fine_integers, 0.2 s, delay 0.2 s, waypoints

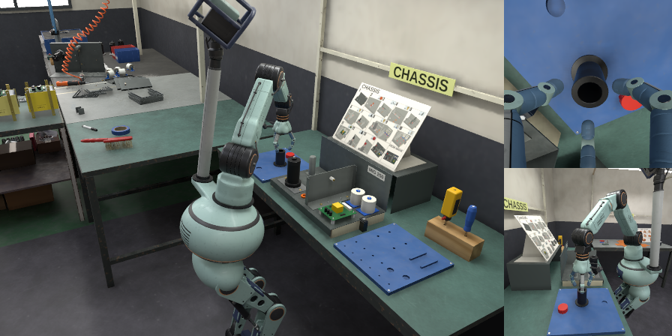R 386 386 98, 0 0 -100, 86 51 0, 66, tips 0 -41 146, 36 20 146, -35 20 147. Base. Camera -616 -1291 961, 40 80 -45, 90 -44 0
38600,38635,9763,-15514,-27307,50,6592,0,-4110,14611,3565,2036,14616,-3531,2032,14650,0,0,0

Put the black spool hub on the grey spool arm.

38510,38902,8463,-15511,-27310,57,6573,0,-4118,14609,3576,2032,14610,-3559,2059,14644,-11,-36,1
